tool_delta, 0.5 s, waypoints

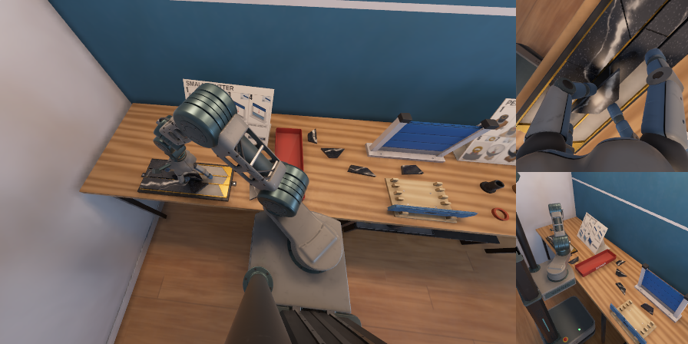R -322 715 359, -12 99 3, 14 -2 99, 34, tips 0 -25 157, 100 0 155, 0 28 157, -100 0 155. Base. Head 6 63. Camera 1532, 0 89 45, 100 0 0

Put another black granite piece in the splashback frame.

R493497493531488499485t500506497i499500501m500487495r503500501 B500500500 E499500
